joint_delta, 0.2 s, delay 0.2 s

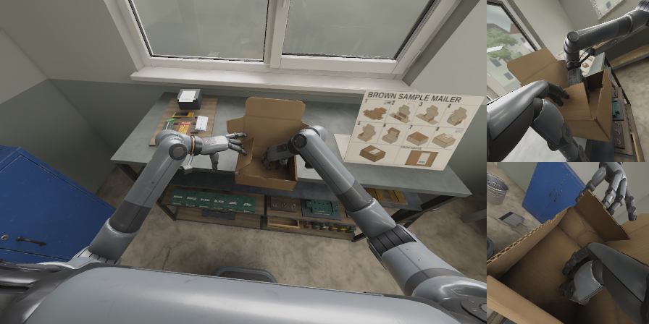R joints 26 30 -28 100 64 -77 -49, 548 -85 879, 10 -1 -100, 7 100 0, 18, tips 16 31 123, 25 63 123, 6 67 124, -14 67 121. L joints 5 30 -13 126 64 -66 -23, 498 88 972, 13 -37 -92, -50 78 -39, 96, tips 18 26 116, 29 -102 124, 6 -95 124, -22 -144 97. Torso joints 696. Base. Head 5 52. Camera 121 8 1444, 62 5 -79, 9 -100 0

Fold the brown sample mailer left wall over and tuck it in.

R497497495482499507489505t501497501i500503502m500500500r500500500 L617503336455299451559500t500500500i499504501m500500500r500500499 T499 B500500500
